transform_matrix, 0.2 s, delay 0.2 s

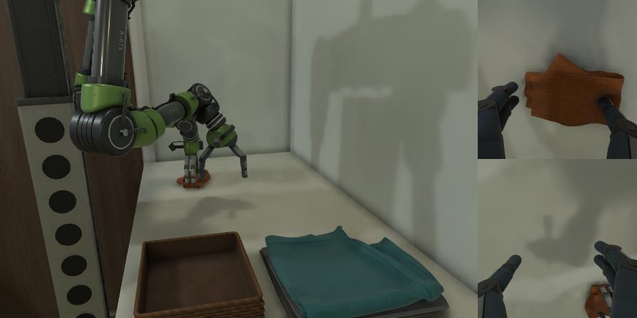R 321 -96 121, 0 0 -100, -91 42 0, 112, tips 0 -65 145, 12 64 147, -12 64 147. L 298 181 30, -3 -9 -100, 41 91 -9, 122, tips 0 72 145, 12 -67 146, -12 -67 147. Base. Camera -12 -1067 469, 35 89 -28, 93 -38 -3
right matrix: -0.417 -0.909 -0.001 0.321 -0.909 0.417 -0.002 -0.096 0.002 0.000 -1.000 0.121; gripper: 0.112; thumb: 0.000 -0.065 0.145; index: 0.012 0.064 0.147; middle: -0.012 0.064 0.147
left matrix: -0.911 0.412 -0.033 0.298 0.413 0.907 -0.085 0.181 -0.006 -0.091 -0.996 0.030; gripper: 0.122; thumb: 0.000 0.072 0.145; index: 0.012 -0.067 0.146; middle: -0.012 -0.067 0.147
base: 0.000 0.000 0.000

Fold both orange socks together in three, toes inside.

right matrix: -0.417 -0.909 -0.002 0.321 -0.909 0.417 -0.002 -0.096 0.003 0.000 -1.000 0.121; thumb: 0.000 -0.064 0.145
left matrix: -0.911 0.412 -0.034 0.296 0.413 0.907 -0.086 0.178 -0.005 -0.092 -0.996 0.029; thumb: 0.000 0.069 0.146; index: 0.012 -0.069 0.147; middle: -0.012 -0.068 0.147
